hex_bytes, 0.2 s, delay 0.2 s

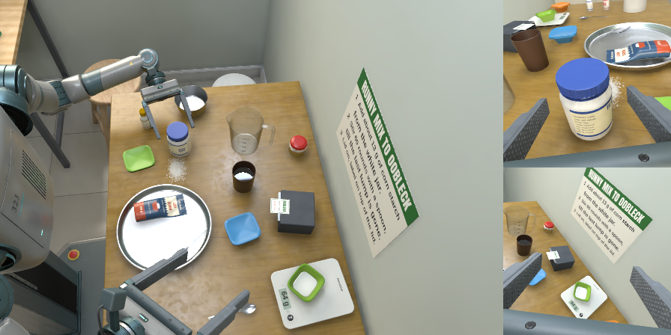R -32 698 179, 60 50 63, 79 -24 -56, 128. L -200 1155 804, 39 43 -82, -90 -1 -43, 112. Base. Camera 1237, 5 87 50, 100 -6 0

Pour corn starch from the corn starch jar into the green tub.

8008008008008008000007DF8018AC8008008001F6800800800
